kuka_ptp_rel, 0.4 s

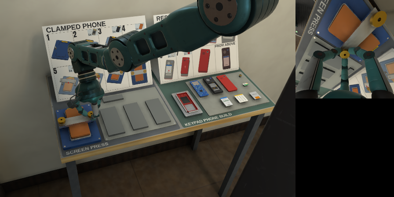R joints -3 42 29 10 -107 16, 512 36 45, 5 -1 -100, 97 -24 5, 25, tips 0 -20 154, 18 10 154, -19 11 154. Torso joints 827. Base. Camera -151 439 818, 51 -54 -67, -68 -73 7

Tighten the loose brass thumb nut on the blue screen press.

PTP_REL {A1 2.96, A2 -7.46, A3 14.95, A4 15.67, A5 2.24, A6 29.60}
GRIP(6.0)
SET_thumb({thumb_x 0.0, thumb_y 25.5, thumb_z -13.8})
SET_index({index_x -27.9, index_y -16.0, index_z -21.7})
SET_middle({middle_x 32.0, middle_y -18.8, middle_z -23.3})
